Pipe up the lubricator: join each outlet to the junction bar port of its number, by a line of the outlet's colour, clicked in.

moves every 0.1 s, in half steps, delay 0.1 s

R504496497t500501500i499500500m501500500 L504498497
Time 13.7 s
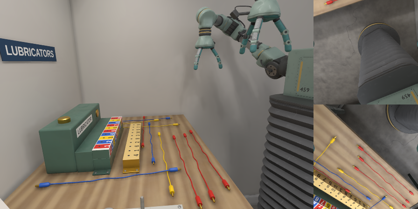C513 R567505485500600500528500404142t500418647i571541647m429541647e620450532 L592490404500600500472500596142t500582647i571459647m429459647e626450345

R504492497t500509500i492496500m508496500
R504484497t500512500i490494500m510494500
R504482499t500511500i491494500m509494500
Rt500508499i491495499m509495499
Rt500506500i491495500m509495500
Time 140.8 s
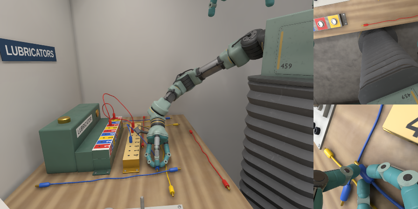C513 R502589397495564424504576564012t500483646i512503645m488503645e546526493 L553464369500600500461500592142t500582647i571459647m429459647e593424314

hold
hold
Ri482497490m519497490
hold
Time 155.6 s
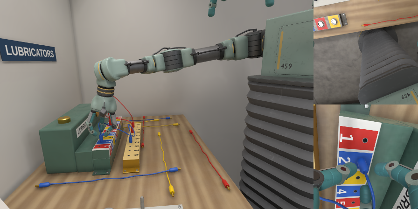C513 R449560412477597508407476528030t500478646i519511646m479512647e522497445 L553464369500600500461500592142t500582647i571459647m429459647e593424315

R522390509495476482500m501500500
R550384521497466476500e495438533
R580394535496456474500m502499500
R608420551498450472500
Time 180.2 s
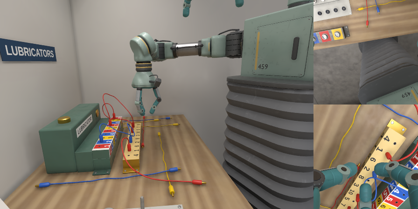C513 R494542415499600500400499495028t500478647i519511646m481511647e510485484 L536463369500600500461500592142t500582647i571459647m429459647e574424313

hold
hold
hold
hold
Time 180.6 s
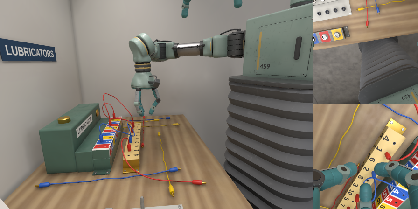C513 R491544415500600500400500496028t500478647i519511646m481511647e510486483 L533464369501600500461500592142t500582647i571459647m429459647e573424314

hold
hold
hold
R510502482
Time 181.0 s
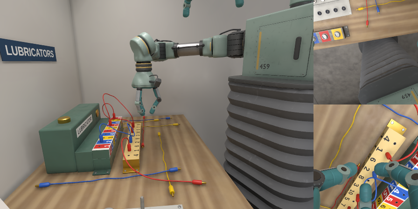C513 R493543415500600500400500495028t500478647i519511646m481511647e510485483 L535464369500600500461500592142t500582647i571459647m429459647e574424314

R519504461500500498500 L500500498
R535504434500502488500
R547504416503506477500
R554508399503510463500
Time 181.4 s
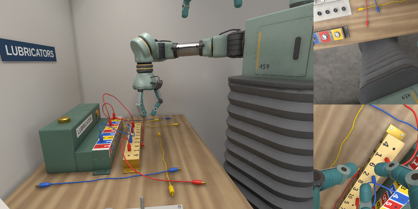C513 R495544409503600500400503496028t500478647i519511646m481511647e507485475 L534464369500600500461500592142t500582647i571459647m429459647e574424314

R559514392501512453500
R557526393500514445500e484538391
R554536401500514443500
R552552414498514442500
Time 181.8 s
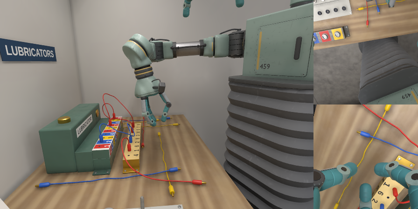C513 R504546393526597500403526502028t500478647i519511646m481511647e504487462 L534464369500600500461500592142t500582647i571459647m429459647e574424314

R550566424496514444500 L502498502
R546586441496514444500
R540600456495514448500
R532604473495512454500
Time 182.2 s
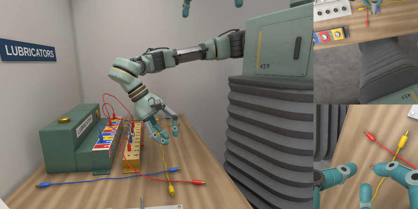C513 R512557379556582494418557508028t500478647i519511646m481511647e504499447 L534464369500600500461500592142t500582647i571459647m429459647e573424314

R526598486495510462500
R520580495497506476500
R516562500498504486500
R510536501
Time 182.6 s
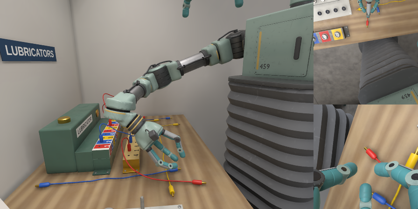C513 R517573375574566488435575511028t500478647i519511646m481511647e508514440 L534464369500600500461500592142t500582647i571459647m429459647e574424314

hold
hold
hold
hold
hold
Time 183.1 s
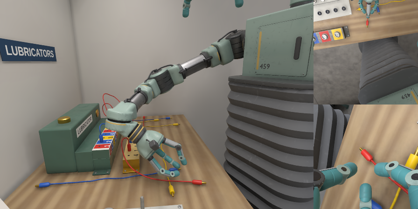C513 R518578375576564487437577511028t500478647i519511646m481511647e510518439 L534464369500600500461500592142t500582647i571459647m429459647e573424314

R502498502
R500498502
hold
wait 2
R522502499t500502500i498498500m502499500
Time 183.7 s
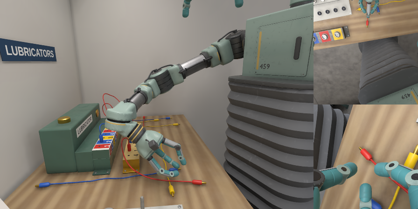C513 R518578375576564487437577511028t500478647i519511646m481511647e510518439 L534464369500600500461500592142t500582647i571459647m429459647e573424314

R540508494t500507498i493495497m508496497
R561518491t500502500i498499500m502499500
R567526490t500507497i492495496m509495496
R561536491t500498501i502501502m498501502
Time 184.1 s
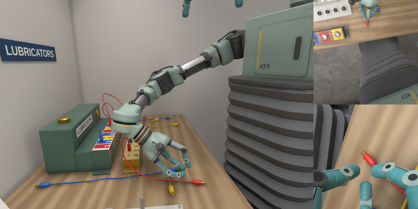C513 R524580374576564487437577511019t500482646i515509645m485509646e510519440 L534464369500600500461500592142t500582647i571459647m429459647e573424314

R548540493m497502501
R530536496
R518530497498498500500
Ri501501500m499500500
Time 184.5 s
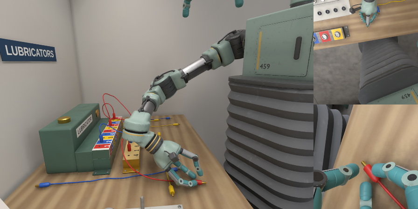C513 R531587373576564487437577511022t500481647i516509647m483510646e513524441 L534464369500600500461500592142t500582647i571459647m429459647e573424314

R504508499
R502500502
Rm500501501
Rm500502501
Rt500502500i491496501m510496501
Ri483491492m519490489
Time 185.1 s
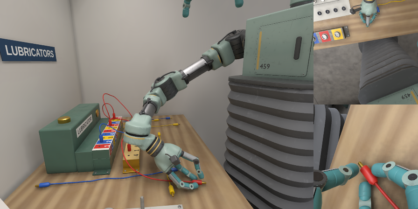C513 R532589372576564487437577510022t500481647i516508646m483508646e514526440 L534464369500600500461500592142t500582647i571459647m429459647e573424314

Ri485492492m517491489
Ri487497493m514496490
Ri488501495m512501494
Rm511502495
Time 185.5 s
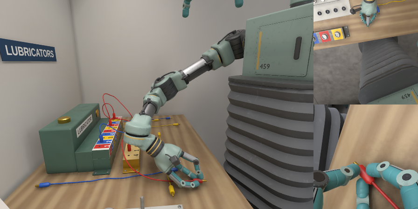C513 R532589373576564487437577510012t500482647i513502645m489501643e514526440 L534464369500600500461500592142t500582647i571459647m429459647e573424314

hold
Ri487499494
hold
hold
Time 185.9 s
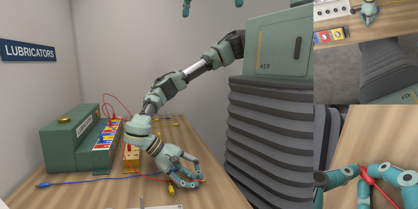C513 R532589373576564487437577510013t500483647i513504646m488503644e514526440 L534464369500600500461500592142t500582647i571459647m429459647e573424314

Ri492500499m509500499
Ri481492488m519492487
hold
Ri481493487m519493487
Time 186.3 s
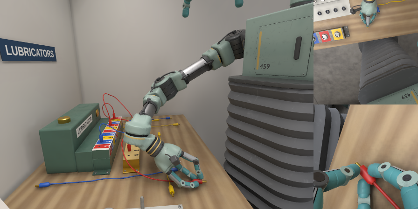C513 R532589373576564487437577510012t500483647i513503646m489503645e514526440 L534464369500600500461500592142t500582647i571459647m429459647e573424314

Ri482497490m517498490
Rt500502499i482498490m517499491
hold
hold
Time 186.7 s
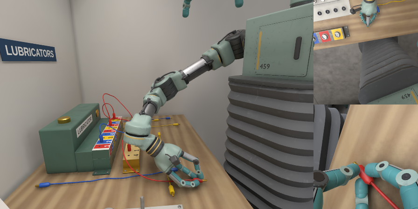C513 R532589373576564487437577510012t500482647i513500645m489499642e514526440 L534464369500600500461500592142t500582647i571459647m429459647e573424314

hold
R502490500
R502480500
R502466500
R502454502
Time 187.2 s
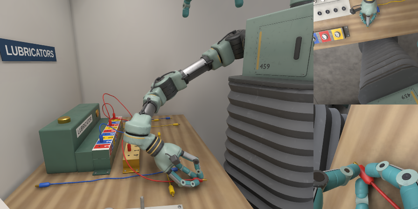C513 R532587372576564487437577510011t500482647i513500645m489500642e513525441 L534464369500600500461500592142t500582647i571459647m429459647e573424314

R502446502
R504446501
R504460499
R504478499
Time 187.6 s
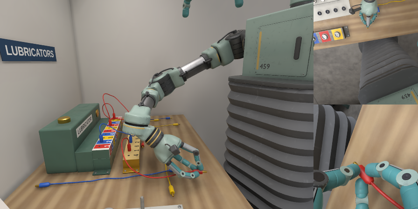C513 R531580373576564487436577510011t500482647i513500645m489500642e511521443 L534464369500600500461500592142t500582647i571459647m429459647e573424314

hold
R502496500
hold
R500494500
R490478503
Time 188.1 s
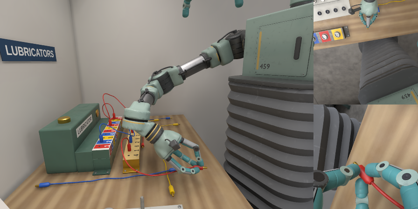C513 R532578373576564487437577510011t500482647i513500645m489500642e510520443 L534464369500600500461500592142t500582647i571459647m429459647e573424314

R479456509500500502500
R462428514501502510500
R450406519501502522500
R439386523503504534500e471410539
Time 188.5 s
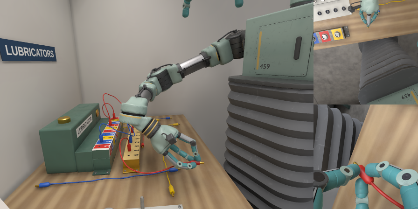C513 R528572374575565487436576510011t500482647i513500645m489500642e509516445 L534464369500600500461500592142t500582647i571459647m429459647e573424314

R433374526504504544500
R425370527507506551500
R419372530508506557500
R410382531509506559500
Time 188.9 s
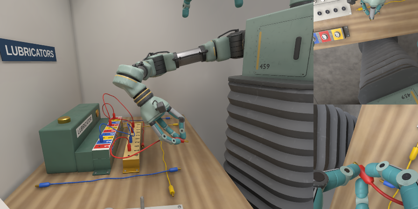C513 R516553378558581488420559514011t500482647i513500645m489500642e504498452 L534464369500600500461500592142t500582647i571459647m429459647e573424314

R404394534509506561500
R396410535511506561500
R390426538511508563500
R382444539511508563500
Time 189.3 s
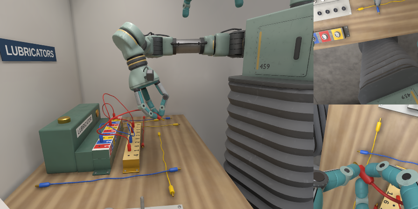C513 R497534385521597492405522521011t500482647i513500645m489500642e503476458 L534464369500600500461500592142t500582647i571459647m429459647e573424314

R379458542511508563500e504472514
R375474542513508563500e501496508
R373490543513508563500e499516506
R373514543513508563500e497536505
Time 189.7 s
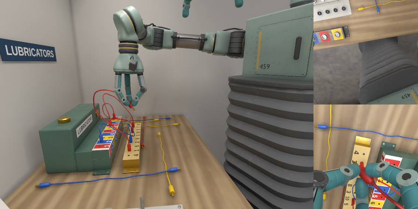C513 R475527393485599500404486526011t500482647i513500645m489500642e504473461 L534464369500600500461500592142t500582647i571459647m429459647e573424314

R377540542513508561500e497550505
R402574534512506555500e497570505
R429600524511506549500
R464612513508504541500
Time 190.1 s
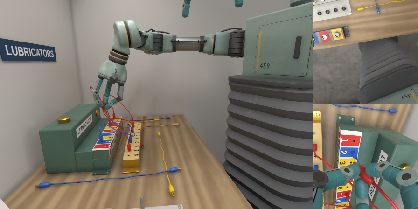C513 R454534401454588509416453527011t500482647i513501645m489500642e504482462 L534464369500600500461500592142t500582647i571459647m429459647e574424314

R487604506507504533500
R502590500504502526500
R508574499503502518500
R508556499
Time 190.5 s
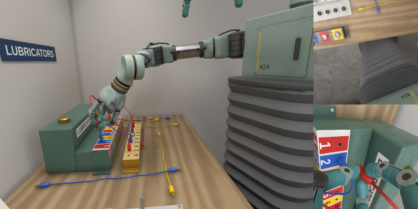C513 R450550403439578514426438527011t500482647i513501645m489500642e504491461 L534464369500600500461500592142t500582647i571459647m429459647e574424314

R506538499
R504520499500500502500
hold
hold
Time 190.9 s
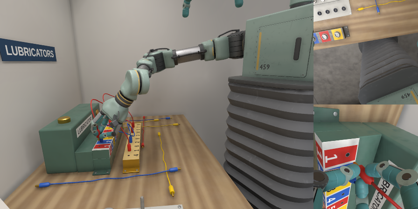C513 R450558403436575515429434527011t500482647i513501645m489500642e505497460 L534464369500600500461500592142t500582647i571459647m429459647e574424314

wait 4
R504496499
hold
hold
R507508493502500502500
R510518488
R508522489502500502500
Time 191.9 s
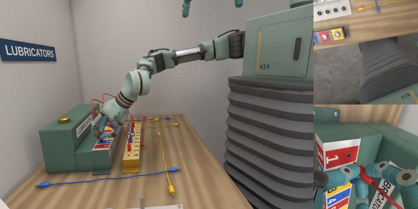C513 R450559402436575515430434527011t500482647i513501645m489500642e505498460 L534464369500600500461500592142t500582647i571459647m429459647e574424314

R503516495
R500510502
R501508504
R501506504
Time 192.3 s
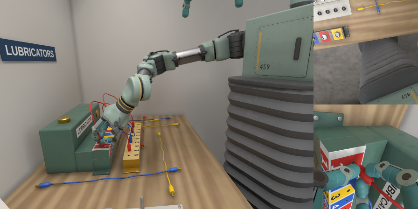C513 R450563401435574516430433526011t500482647i513501645m489500642e505500458 L534464369500600500461500592142t500582647i571459647m429459647e574424314

R502504502
hold
hold
R504498497
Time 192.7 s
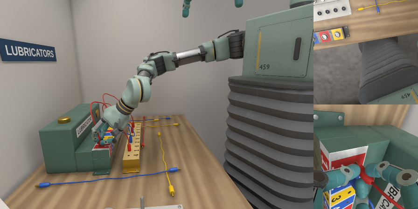C513 R450564402435574516430433526011t500483646i513501645m489500642e505501458 L534464369500600500461500592142t500582647i571459647m429459647e574424314

hold
hold
hold
hold
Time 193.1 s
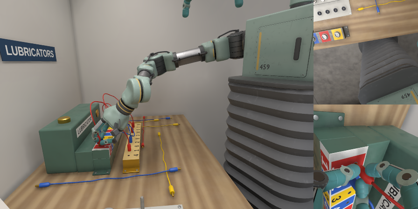C513 R450564402435574516430433526011t500483646i513501645m489500642e505501458 L534464369500600500461500592142t500582647i571459647m429459647e574424314

hold
R504498497
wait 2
R504498499
hold
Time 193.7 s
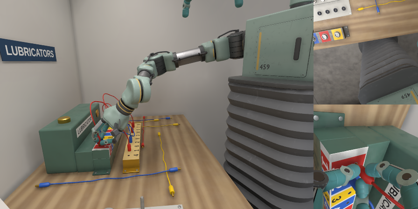C513 R450564402435574516430433526011t500483646i513501645m489500642e505501458 L534464369500600500461500592142t500582647i571459647m429459647e574424314

hold
Rt500500501
hold
R504500499500500498500
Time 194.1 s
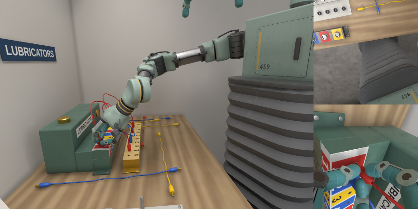C513 R450564402435574516430433526011t500483647i513501645m489500642e505501458 L534464369500600500461500592142t500582647i571459647m429459647e574424314

R504502499499500494500t500501499
R502506500499500492500
R502508500t500501498
R504510499
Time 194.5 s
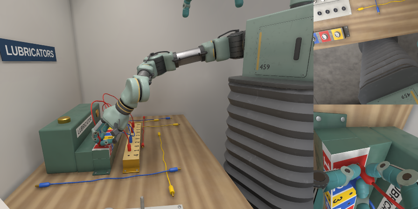C513 R450564402437576515428436526011t500483646i513501645m489501642e505501458 L534464369500600500461500592142t500582647i571459647m429459647e574424314

R504512499t500499501
R504512499
Rt500499501
hold
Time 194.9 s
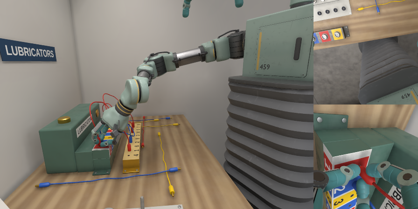C513 R450566402437576515428436526011t500482647i513502645m489501642e505501458 L534464369500600500461500592142t500582647i571459647m429459647e574424314

hold
R504500499499500494500i487496493m512497494
R502498498498500486500i496499498m504499498
R500494498494500475500t500499500i501500500m499500500
R500494500493500465500t500497500i502501500m498501500
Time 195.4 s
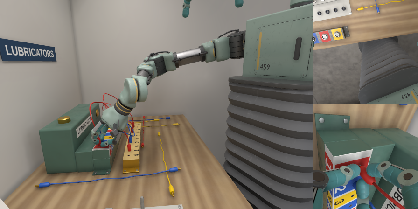C513 R450566402442580514424441527013t500482647i514503645m488502643e505501458 L534464369500600500461500592142t500582647i571459647m429459647e574424314

R498490500491500455500
R494488503491498449500
R492482501488498445500
R492480503488498443500m500501500
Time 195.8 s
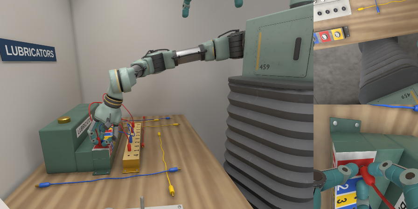C513 R450565402467594509411466530017t500480647i516503645m487502643e504497457 L534464369500600500461500592142t500582647i571459647m429459647e574424314

R490474503488498443500
R490474503488498445500
R494478501490498461500
Ri501503501m499504502
